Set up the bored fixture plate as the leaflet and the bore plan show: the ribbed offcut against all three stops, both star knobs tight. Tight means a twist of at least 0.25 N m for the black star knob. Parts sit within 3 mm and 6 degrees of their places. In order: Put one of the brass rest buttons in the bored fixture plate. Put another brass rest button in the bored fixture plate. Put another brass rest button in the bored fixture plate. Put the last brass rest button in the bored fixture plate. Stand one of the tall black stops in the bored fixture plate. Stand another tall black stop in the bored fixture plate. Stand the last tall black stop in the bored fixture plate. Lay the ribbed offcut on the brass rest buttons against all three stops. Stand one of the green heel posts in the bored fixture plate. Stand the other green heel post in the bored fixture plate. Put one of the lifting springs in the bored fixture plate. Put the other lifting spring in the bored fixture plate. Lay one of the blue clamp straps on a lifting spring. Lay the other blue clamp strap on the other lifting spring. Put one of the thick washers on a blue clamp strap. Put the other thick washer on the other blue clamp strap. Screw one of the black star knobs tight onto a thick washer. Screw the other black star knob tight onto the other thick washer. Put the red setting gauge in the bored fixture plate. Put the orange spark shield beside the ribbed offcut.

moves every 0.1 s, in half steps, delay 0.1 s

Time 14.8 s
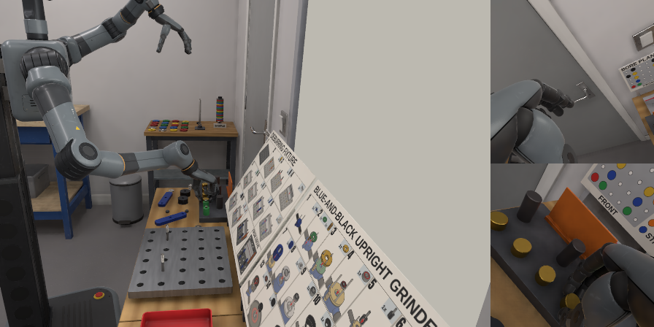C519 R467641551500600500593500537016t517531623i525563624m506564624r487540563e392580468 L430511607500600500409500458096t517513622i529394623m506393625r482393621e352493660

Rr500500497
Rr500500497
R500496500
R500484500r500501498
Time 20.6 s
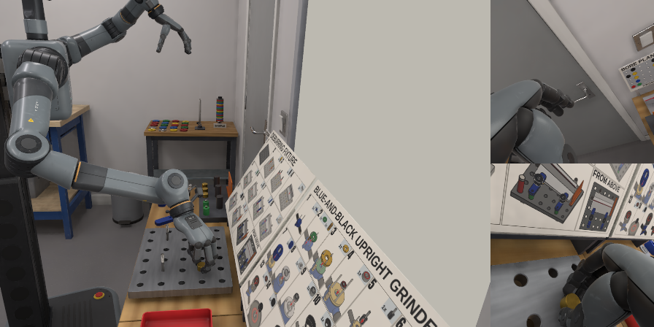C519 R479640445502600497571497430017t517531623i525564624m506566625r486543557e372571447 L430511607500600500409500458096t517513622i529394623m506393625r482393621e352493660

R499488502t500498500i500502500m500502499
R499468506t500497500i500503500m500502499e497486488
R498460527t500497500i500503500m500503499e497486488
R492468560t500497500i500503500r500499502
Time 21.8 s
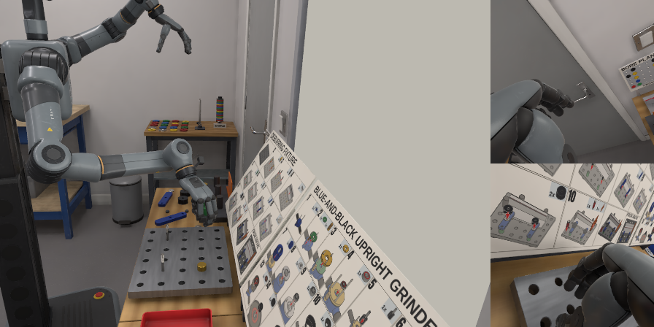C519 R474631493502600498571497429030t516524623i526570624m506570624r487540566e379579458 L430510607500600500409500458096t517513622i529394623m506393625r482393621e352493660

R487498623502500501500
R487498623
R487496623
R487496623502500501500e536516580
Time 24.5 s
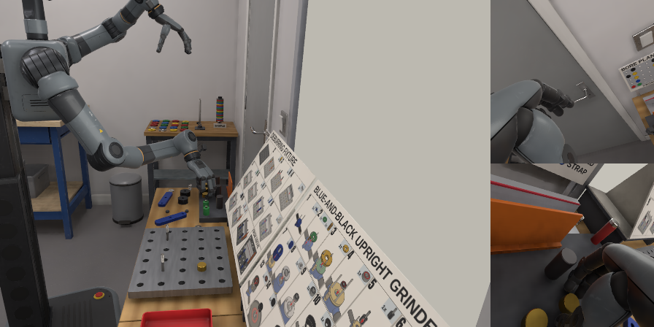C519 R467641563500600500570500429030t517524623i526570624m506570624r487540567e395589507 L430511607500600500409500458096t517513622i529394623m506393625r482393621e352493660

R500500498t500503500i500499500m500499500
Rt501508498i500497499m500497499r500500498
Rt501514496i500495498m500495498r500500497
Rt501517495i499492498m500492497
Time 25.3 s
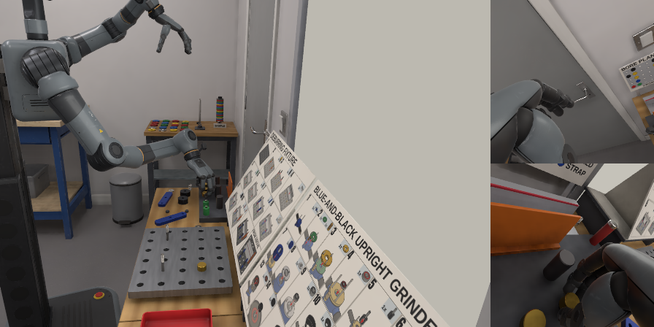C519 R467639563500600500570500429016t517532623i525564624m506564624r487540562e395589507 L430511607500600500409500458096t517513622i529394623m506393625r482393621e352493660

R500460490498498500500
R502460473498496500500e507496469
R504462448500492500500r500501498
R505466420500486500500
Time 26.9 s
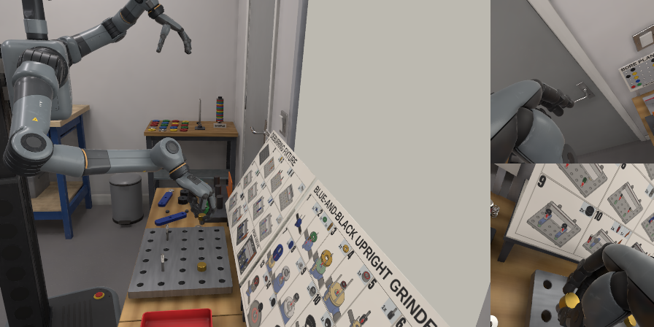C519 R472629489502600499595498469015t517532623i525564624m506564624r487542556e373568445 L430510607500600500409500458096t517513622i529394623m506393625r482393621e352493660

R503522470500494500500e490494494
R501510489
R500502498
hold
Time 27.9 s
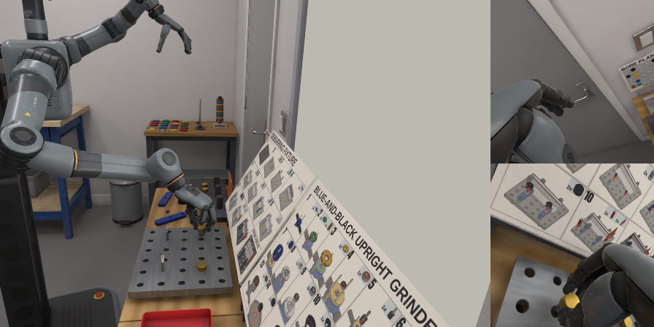C519 R473633481503600500596497474015t517532623i525564624m506564624r487542556e370566443 L430511607500600500409500458096t517513622i529394623m506393625r482393621e352493660

R498508500
R498510500
R498510500
R500508500
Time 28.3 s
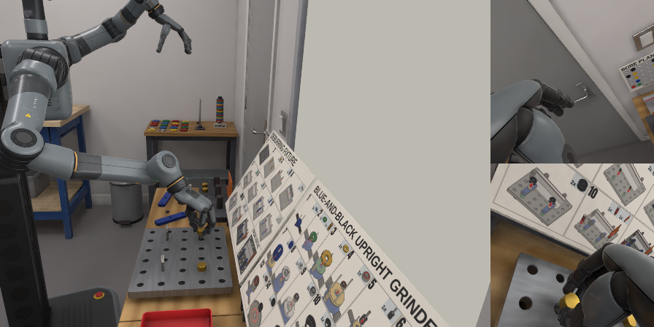C519 R472635481503600500596497474015t517532623i525564624m506564624r487542556e370567444 L430511607500600500409500458096t517513622i529394623m506393625r482393621e352493660

R500508500
R498510500
R498510500
R500510500
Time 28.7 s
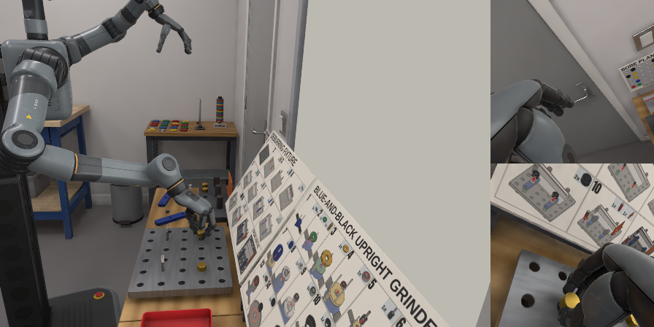C519 R473637481503600499596497474015t517532623i525564624m506564624r487542556e370568444 L430511607500600500409500458096t517513622i529394623m506393625r482393621e352493660

R498510500
R498508500
R498508500
hold
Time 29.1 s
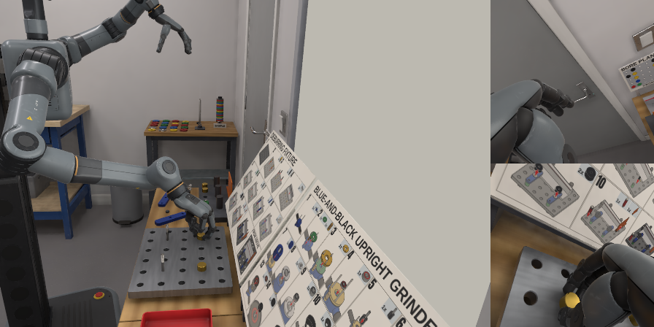C519 R473639481503600499596497474015t517532623i525564624m506564624r487542556e370569445 L430511607500600500409500458096t517513622i529394623m506393625r482393621e352493660

hold
Rt500507498i500496499m500496499
Rt500499500i500499500m500499500
R498500500i500501500m500501500
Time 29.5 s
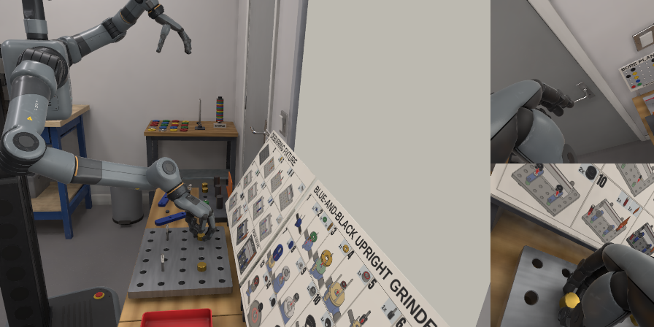C519 R473640481503600500596497474016t517532623i525564624m506564624r487542556e370569445 L430511607500600500409500458096t517513622i529394623m506393625r482393621e352493660

R499496502t500498500i500501500m500501500
R499478504t500498500i500502500m500502500
R499460513500496500500t500497500i500503500m500502500
R496462544500488500500t500497500m500503499e513486493
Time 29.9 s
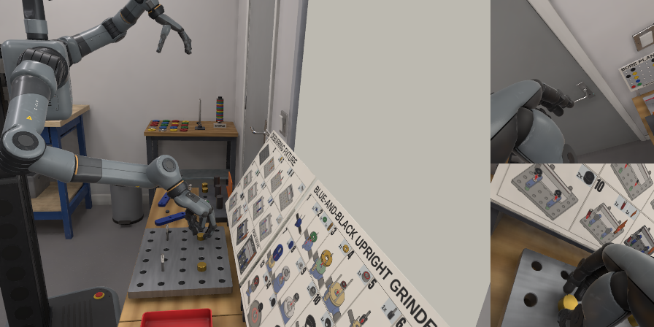C519 R472637482503600500597497474021t517529623i525566625m506567625r487542556e370568445 L430511607500600500409500458096t517513622i529394623m506393625r482393621e352493660

R493476580498478500500t500496501i500502500m500502500r500499504e523496503
R491486605498472500500t500496500i500502500r500498506e531508515
R488492620500468502500t500497500m500501500r500498506e534514522
R487496625500466502500t500498500m500501500r500500506
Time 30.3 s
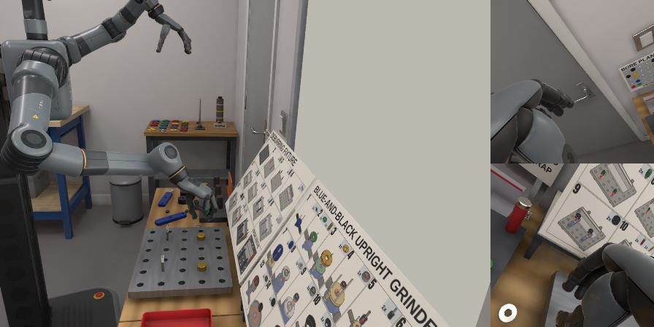C519 R471632500503600499600497491028t517525623i526569625m506569624r487540561e374568445 L430510607500600500409500458096t517513622i529394623m506393625r482393621e352493660

R485496625500464502500
R484494626502464501500r500500503
R483496624502464501500
R481498624500464502500r500500501e546518546
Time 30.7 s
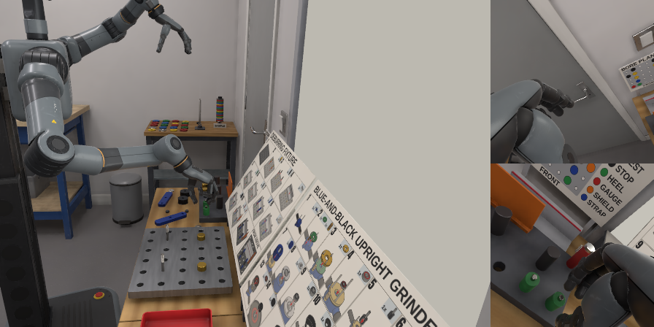C519 R467631531502600500598498521030t517524623i526570625m506570624r487540566e385574455 L430510607500600500409500458096t517513622i529394623m506393625r482393621e352493660

R481498624500464502500e550516552
R483498624500466502500e547518558
R487498623500466502500e547518567
R494498617500468502500e546512569
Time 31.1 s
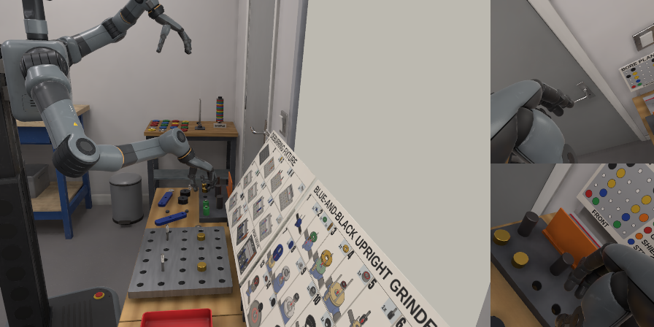C519 R464630554501600499590500543030t517524623i526570625m506570624r487540567e393576464 L430511607500600500409500458096t517513622i529394623m506393625r482393621e352493660

R497502604502472500500e539508567
R498512577502480500500
R499522548500488500500
R501516522
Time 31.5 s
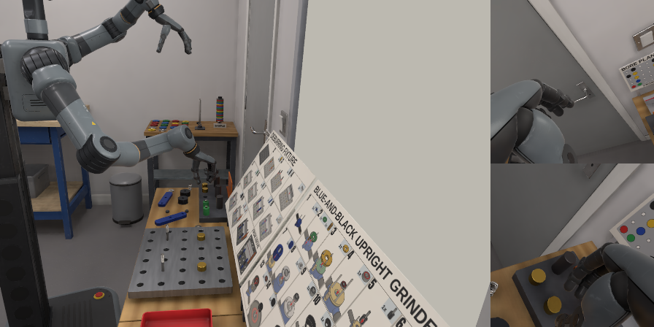C519 R464632574500600499581500559030t517524623i526570625m506570624r487540567e402579478 L430511607500600500409500458096t517513622i529394623m506393625r482393621e352493660

R501506506502498500500
hold
hold
R499516496
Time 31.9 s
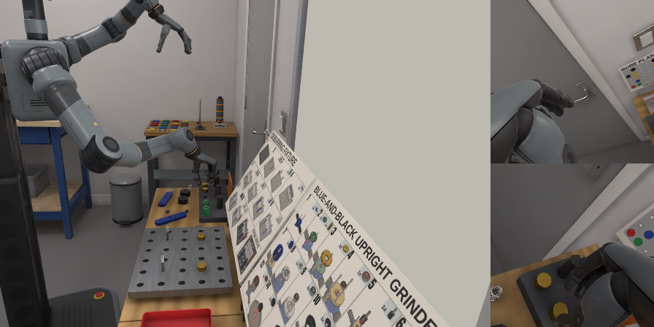C519 R464633576501600500580500561030t517524623i526570625m506570624r487540567e402579480 L430511607500600500409500458096t517513622i529394623m506393625r482393621e352493660

R501532494502500501500
R501538496
R500532498
R498520499
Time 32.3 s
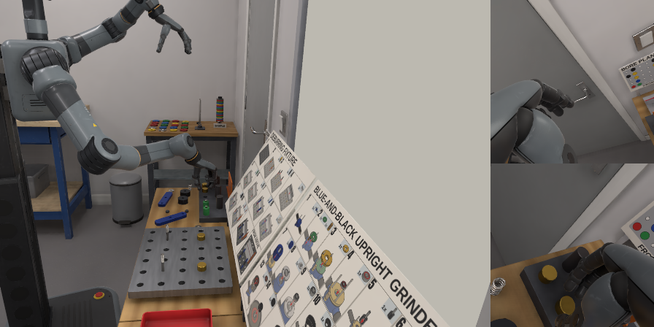C519 R464640575500600501580500561030t517524623i526570625m506570624r487540567e401580481 L430511607500600500409500458096t517513622i529394623m506393625r482393621e352493660

hold
hold
hold
Rt500505500i500495500m500495500
Rt500511500i499489500m500489500
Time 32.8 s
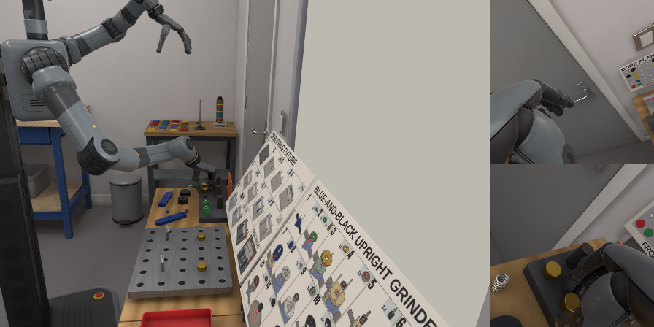C519 R464641575500600501580500561030t517524623i526570625m506570624r487540567e400581481 L430511607500600500409500458096t517513622i529394623m506393625r482393621e352493660

Rt500503500i500499500m500499500
Rt501507498i500498499m500498499r500500498
Rt502513496i500496498m500496497r500500497
Rt502516495i499493498m500493497
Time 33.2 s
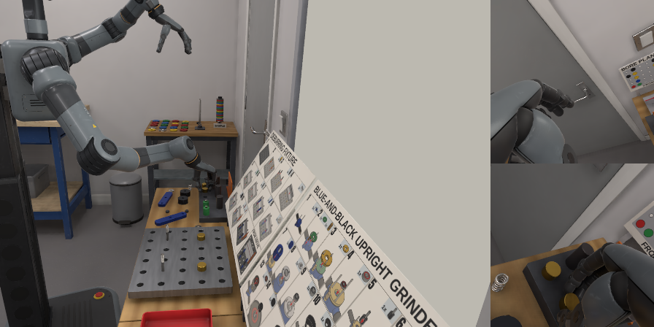C519 R464641575500600501580500561018t517531623i525565624m506566624r487540565e400581481 L430511607500600500409500458096t517513622i529394623m506393625r482393621e352493660

R500490500t501513496i499493498r500500497
R500476500t501513496i499491498m500492498r500500497
R500464500m500492497
R500458500m500492497r500500497
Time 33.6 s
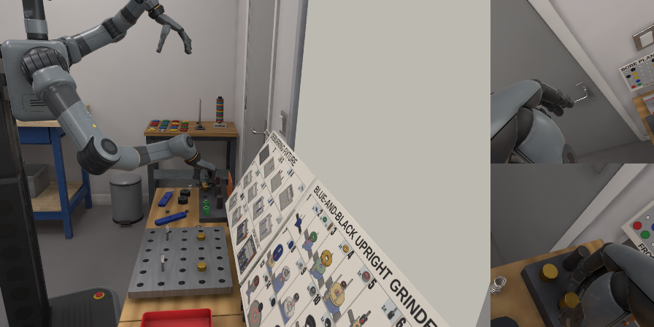C519 R464638575500600501580500561016t517532623i525565624m506565624r487540562e401581481 L430511607500600500409500458096t517513622i529394623m506393625r482393621e352493660

R499458488498504500500t501514496
R496458466500510500500
R491466436500518500500r500501498
R487476404500526500500e464486429
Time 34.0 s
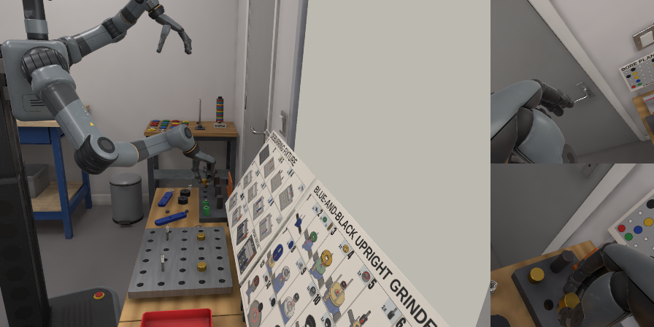C519 R463629570500600501583499556016t517532623i525564624m506564624r487540559e401579477 L430511607500600499409499458096t517513622i529394623m506393625r482393621e352493660

R487488382500532500500e453480417
R492494374500534500500r500501498
R498498373500536498500
R503500371500536498500
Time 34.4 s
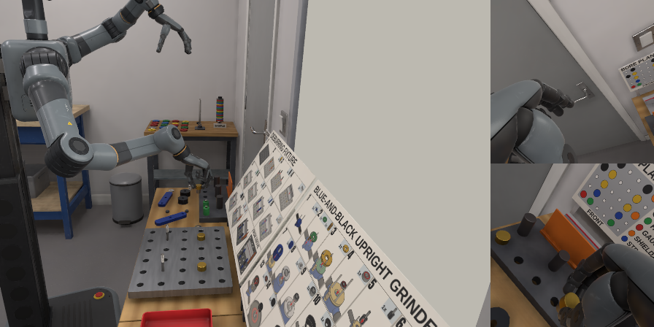C519 R461627545500600501594499535016t517532623i525564624m506564624r487542557e391575460 L430510607500600500409500458096t517513622i529394623m506393625r482393621e352493660

R508502372500536500500
R510504372498536500500e451470452
R510506372498538499500e453470458
R510504372498538499500
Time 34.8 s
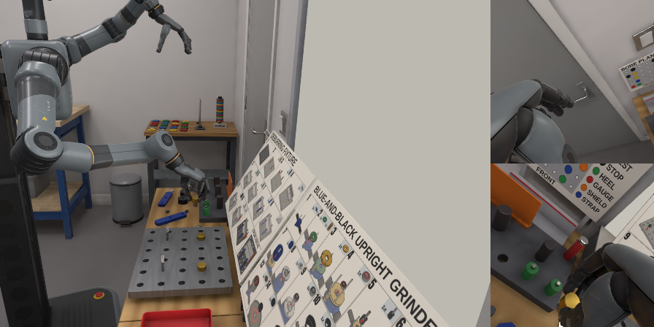C519 R462627517501600501600499508016t517532623i525564624m506564624r486542556e378569448 L430511607500600499409500458096t517513622i529394623m506393625r482393621e352493660

R509506370500538498500
R510506372500536498500
R510506372498536500500e462482480
R508504372498536500500e469482483
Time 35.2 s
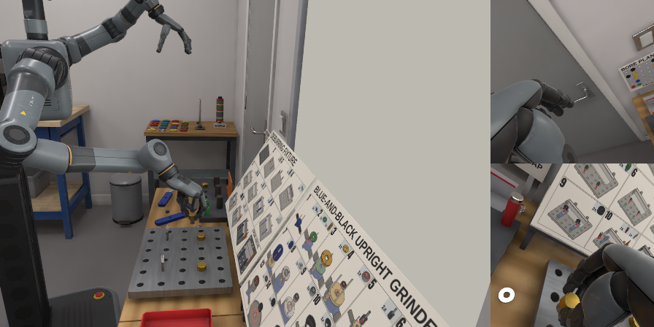C519 R464629489502600501598498481016t517532623i525564624m506564624r486542556e367564441 L430511607500600500409500458096t517513622i529394623m506393625r482393621e352493660

R508504372498538499500e470486487
R506500373498538499500e473490492
R505498377498534499500e480492495
R502500384498532499500e484494496
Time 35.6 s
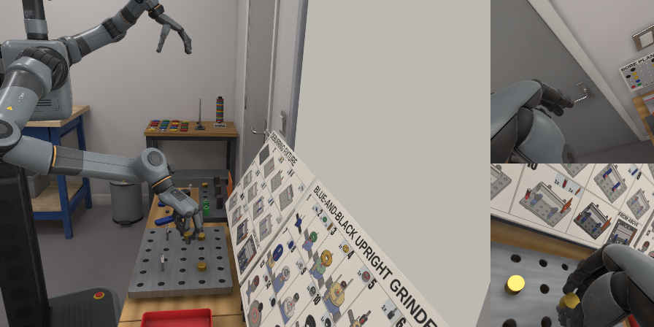C519 R466629461502600500589498454016t517532623i525564624m506564624r486542556e361561438 L430510607500600500409500458096t517513622i529394623m506393625r482393621e352493660

R501506405498528499500e491500498
R502516434498520499500
R501516463500510500500
R501508485500504500500
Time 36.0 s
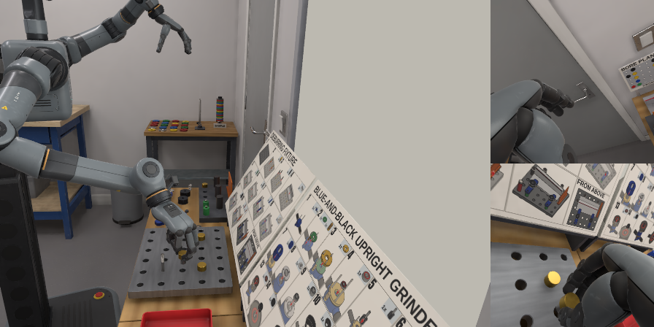C519 R466632443503600499579497439016t517532623i525564624m506564624r486542556e359561438 L430511607500600500409500458096t517513622i529394623m506393625r482393621e352493660

hold
hold
hold
hold
hold
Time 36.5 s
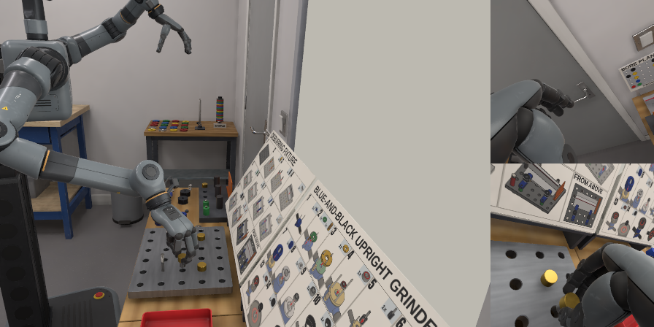C519 R466633442503600499579497439016t517532623i525564624m506564624r486542556e359561438 L430511607500600500409500458096t517513622i529394623m506393625r482393621e352493660

R500504502
R500506502
R499508502
R499508504
R499510502
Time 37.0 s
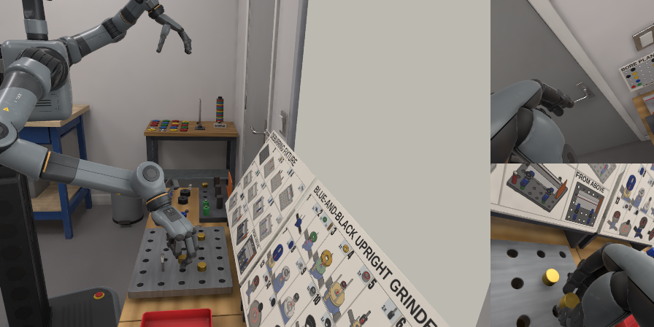C519 R466634443503600499579497439016t517532623i525564624m506564624r486542556e359562439 L430511607500600500409500458096t517513622i529394623m506393625r482393621e352493660

R500510500
R500510500
R500508500
R498510500
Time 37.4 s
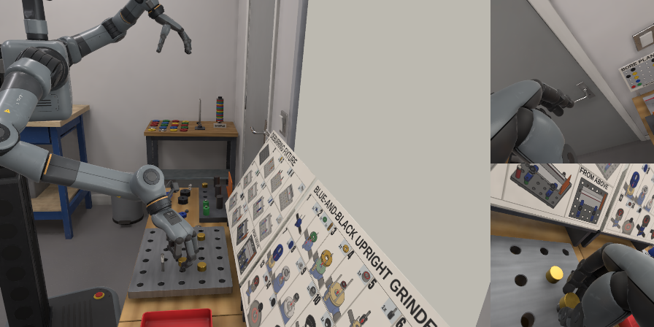C519 R466636443503600499579497439016t517532623i525564624m506564624r486542556e359563440 L430511607500600500409500458096t517513622i529394623m506393625r482393621e352493660

R500510500
R500510500
R500510502
R500508502
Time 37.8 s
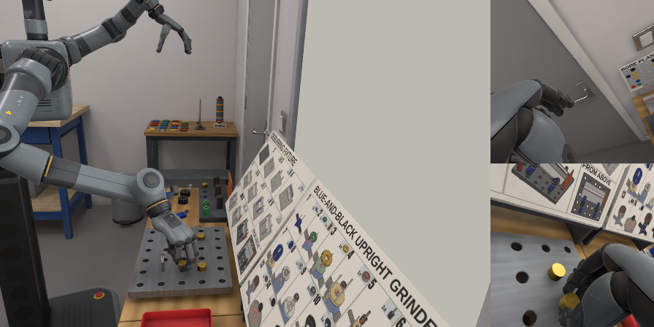C519 R466638443503600499579497439016t517532623i525564624m506564624r486542556e359565440 L430511607500600500409500458096t517513622i529394623m506393625r482393621e352493660

R499508502
hold
hold
Rt501510497i500493498m500494499
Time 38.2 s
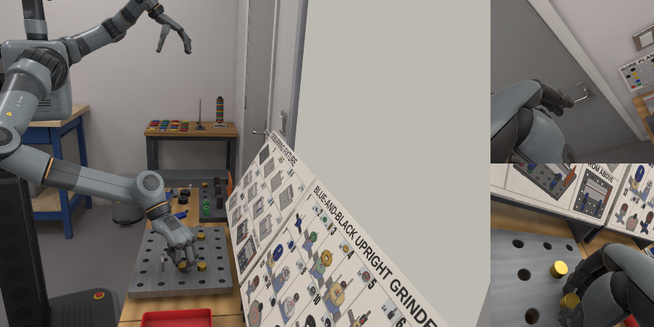C519 R466640443503600499579497438016t516532623i525564624m506565624r486542556e359565441 L430510607500600500409500458096t517513622i529394623m506393625r482393621e352493660

Rt500503499i500498499m500498499
R500500500t500499500i500501500m500501500
R500496502t500499500i500501500
R499476506t500498500i500502500m500502500
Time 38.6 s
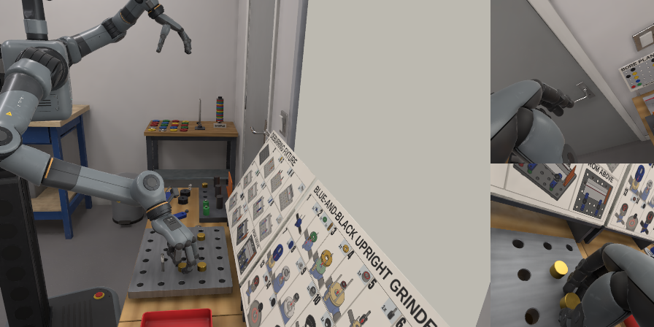C519 R466640443503600499579497439019t516530623i525565625m506567624r486542556e359565441 L430511607500600500409500458096t517513622i529394623m506393625r482393621e352493660

R498458519t500498500i500502500m500502500
R496462552500502500500t500496500i500504500m500503499e505492497
R497474587t500495500m500502500r500499504e516510508
R498486616500504502500r500498506e526528520
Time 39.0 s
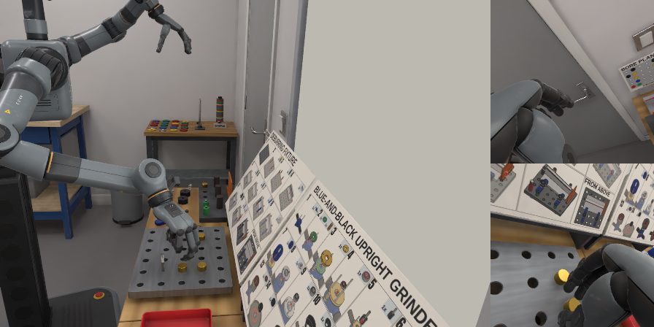C519 R465633451503600499578497438024t516528623i525568624m506569624r486542556e359564440 L430510607500600500409500458096t517513622i529394623m506393625r482393621e352493660

R499494630500504502500t501497501i500501500r500498508e534540531
R498498632e539544540
R496498633500502502500r500500504e542546547
R496496633500504502500e546546555
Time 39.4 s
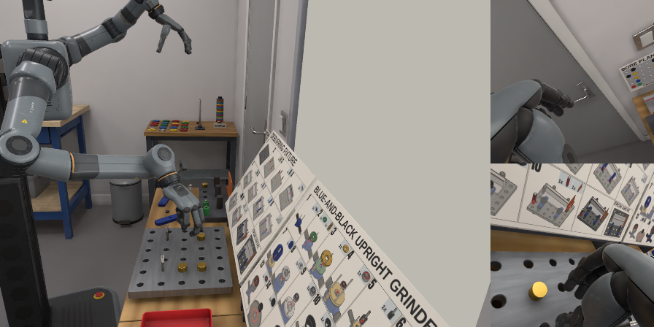C519 R465631478502600498577497436029t517524624i526570625m506570624r487540565e366571446 L430511607500600500409500458096t517513622i529394623m506393625r482393621e352493660

R498496632r500500502e551546564
R498498632502504501500e550544570
R496500633502504501500e550542578
R496498633e548538585
